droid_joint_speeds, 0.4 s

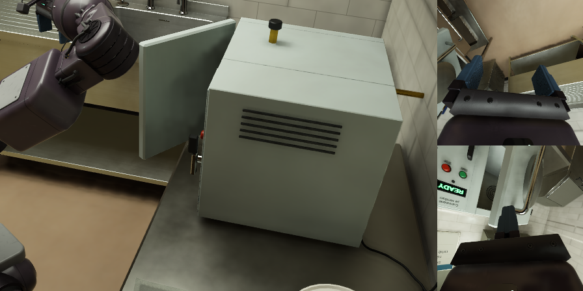R joints -27 138 77 129 -94 104 -95, 503 -244 1262, 57 -51 -64, 35 86 -38, 0. L joints 125 49 -66 114 -60 97 -84, 459 0 1239, 0 0 -100, 0 100 0, 94. Torso joints 186. Camera -255 -1223 1808, 64 52 -56, 67 -73 9

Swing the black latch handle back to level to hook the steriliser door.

[-0.01, -0.07, -0.12, -0.19, -0.15, -0.12, -0.25, 1.00, 0.01, 0.01, 0.01, 0.00, 0.00, 0.00, 0.00, 0.00, -0.002]
